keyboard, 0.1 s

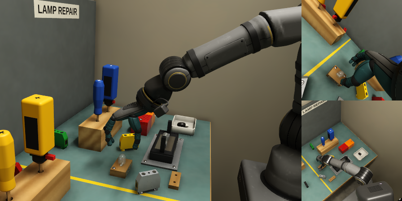R -42 305 564, 0 100 0, -98 0 22, 51, tips 13 7 105, 20 71 106, 5 71 106. Base. Camera 385, 3 32 95, 100 -9 0

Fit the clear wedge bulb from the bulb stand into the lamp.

> f5 x2 thumb 0 2 0 index 0 -1 0 middle 0 -1 0
